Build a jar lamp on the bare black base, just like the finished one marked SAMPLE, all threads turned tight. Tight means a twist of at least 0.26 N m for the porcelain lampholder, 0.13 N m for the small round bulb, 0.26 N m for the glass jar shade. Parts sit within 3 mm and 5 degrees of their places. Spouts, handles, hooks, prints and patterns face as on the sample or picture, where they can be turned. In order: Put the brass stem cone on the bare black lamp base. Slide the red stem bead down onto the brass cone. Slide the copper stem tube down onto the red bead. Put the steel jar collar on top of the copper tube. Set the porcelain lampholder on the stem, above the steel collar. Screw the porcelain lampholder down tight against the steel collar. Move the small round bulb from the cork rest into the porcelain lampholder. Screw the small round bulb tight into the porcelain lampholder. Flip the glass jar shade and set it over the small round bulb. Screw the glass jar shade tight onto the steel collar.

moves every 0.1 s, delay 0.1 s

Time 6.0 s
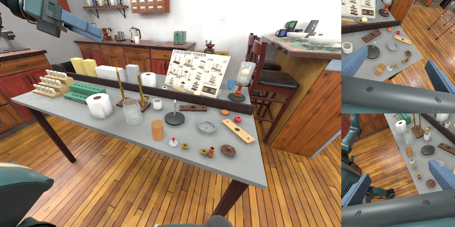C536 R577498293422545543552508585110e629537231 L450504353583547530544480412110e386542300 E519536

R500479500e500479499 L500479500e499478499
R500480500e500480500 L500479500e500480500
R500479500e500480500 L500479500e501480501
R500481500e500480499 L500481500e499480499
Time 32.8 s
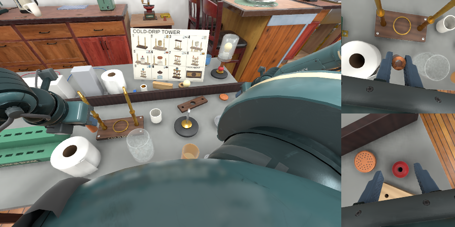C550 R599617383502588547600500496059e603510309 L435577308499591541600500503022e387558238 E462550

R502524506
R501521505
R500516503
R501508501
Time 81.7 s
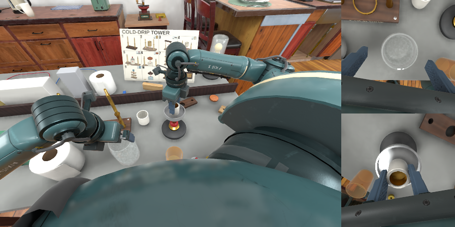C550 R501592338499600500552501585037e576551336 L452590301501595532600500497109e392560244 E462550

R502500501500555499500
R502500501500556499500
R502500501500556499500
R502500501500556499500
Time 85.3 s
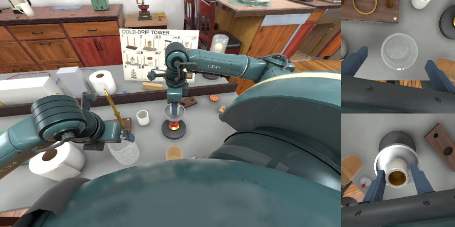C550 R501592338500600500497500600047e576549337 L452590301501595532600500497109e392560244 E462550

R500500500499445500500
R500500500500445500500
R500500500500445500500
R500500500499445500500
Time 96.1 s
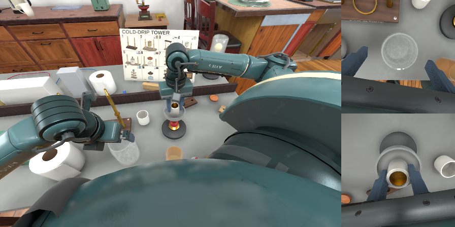C550 R501592337500600499401499488037e576548337 L452590301501595532600500497109e392560244 E462550

R501500502501555499500
R501500502501556499500
R502500502501556499500
R502500502501556499500
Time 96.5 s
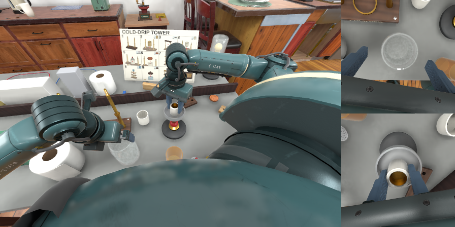C550 R501593337499600499421500561037e576548337 L452590301501595532600500497109e392560244 E462550

R502500502501556499500
R502500502500555499500
R502500501500555499500
R502500501500555498500
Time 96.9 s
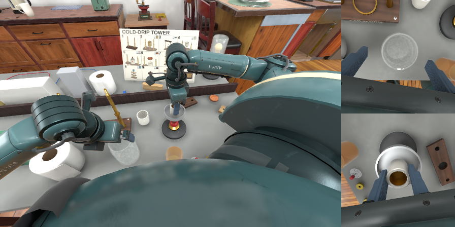C550 R501593338499600499487500599037e576549337 L452590301501595532600500497109e392560244 E462550

R502500501500555498500
R502500501500555499500
R502500501500556499500
R502500501500556499500
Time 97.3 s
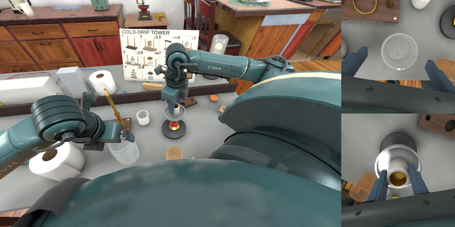C550 R501593338499600500560501580037e576551336 L452590301501595532600500497109e392560244 E462550

R502500501500556499500
R501500501500556499500
R501500501500555499500
R501500501500555499500
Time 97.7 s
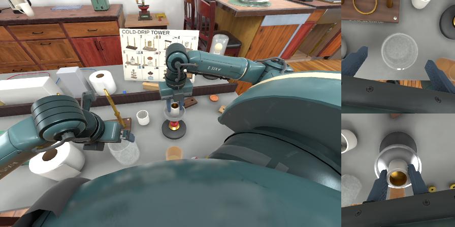C550 R501593338500600500599500514037e576552336 L452590301501595532600500497109e392560244 E462550

R501500501500555499500
R501500501500556499500e499499501
R501500501500556499500
R501500501500556499500
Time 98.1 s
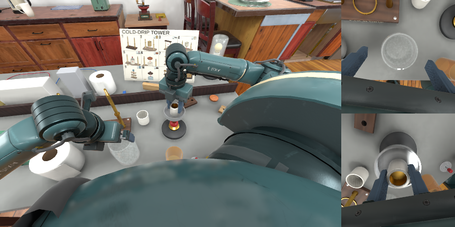C550 R501593338500600500580500440037e575553336 L452590301501595532600500497109e392560244 E462550

R501500501500552499500
R501500501500534499500
hold
hold
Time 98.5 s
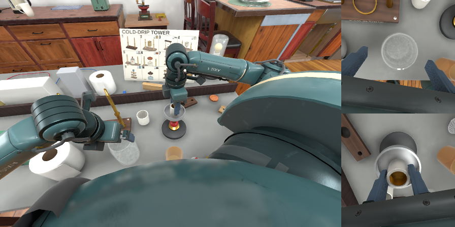C550 R501593338500600500526500403037e575553336 L452590301501595532600500497109e392560244 E462550

R500500501500501499500
hold
hold
R501500501500500499510
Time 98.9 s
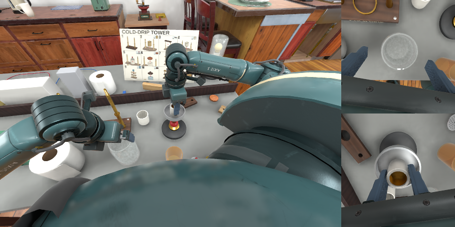C550 R501593338500600500523500403037e575553336 L452590301501595532600500497109e392560244 E462550

hold
hold
hold
R499500500500496500500
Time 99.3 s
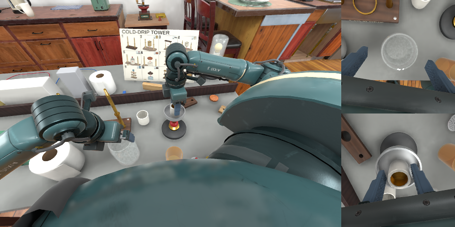C550 R502593338500600500523500403047e575553336 L452590301501595532600500497109e392560244 E462550

R500500500500478500500
R500500500500458500500
R500500500500448500500
R500500500499445500500
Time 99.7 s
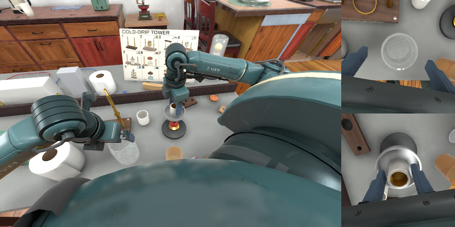C550 R502593338501600500550500414047e575553336 L452590301501595532600500497109e392560244 E462550

R500500500499445500500
R500500500499445500500
R500500500500445500500
R500500500500445500500
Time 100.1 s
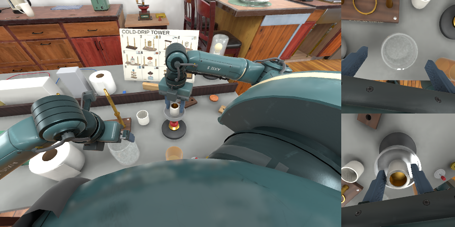C550 R502593338500600500597499474047e575552336 L452590301501595532600500497109e392560244 E462550

R500500500500445500500
R500500500499445500500
R500500500499445500500
R500500500500445500500
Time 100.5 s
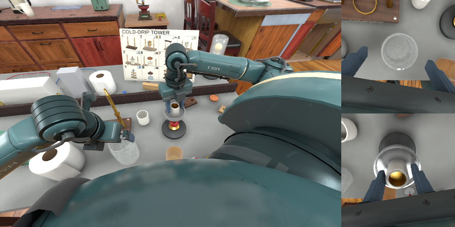C550 R502593338500600500587500550047e576551336 L452590301501595532600500497109e392560244 E462550

R500500500500445500500
R500500500500445500500
R500500500499446500500
R500500500499445500500
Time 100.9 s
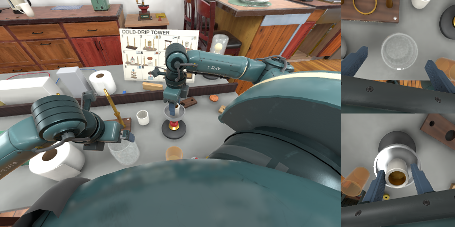C550 R502593338500600500527500596047e576550337 L452590301501595532600500497109e392560244 E462550

R500500500499445500500
R500500500500445500500
R500500500500445500500
R500500500500445500500
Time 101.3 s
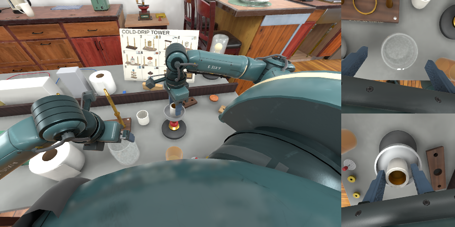C550 R502593338500600500451500587047e576550337 L452590301501595532600500497109e392560244 E462550

R500500500499446500500e501494501
R500500500499445500500
R500499500500445500500
R500500500500445500500
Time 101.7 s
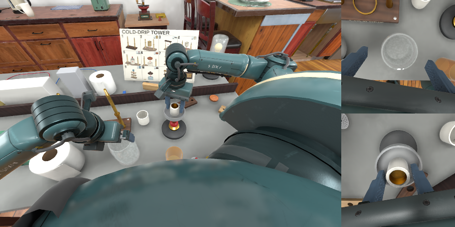C550 R502593338500600500404500528047e576548337 L452590301501595532600500497109e392560244 E462550

R500500500500445500500
R500500500499445500500
R500500500499445499500
R500500500500445499500
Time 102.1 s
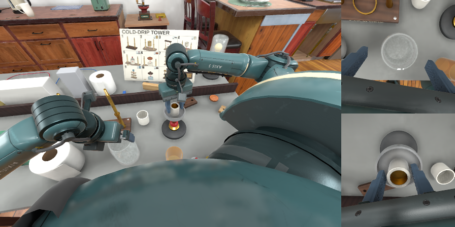C550 R502593338500600500413500451047e576547337 L452590301501595532600500497109e392560244 E462550

R500500500500446500500
R500500500499449500500
R500500500499467500500
hold
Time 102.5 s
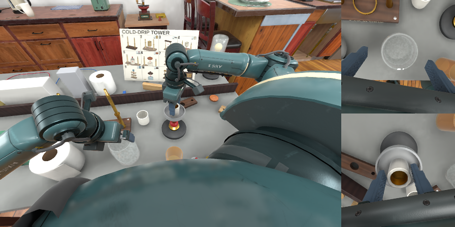C550 R502593338500600500470500405047e576547337 L452590301501595532600500497109e392560244 E462550

hold
R500500500501500500460
R500500500501500500460
R500500500500500500460
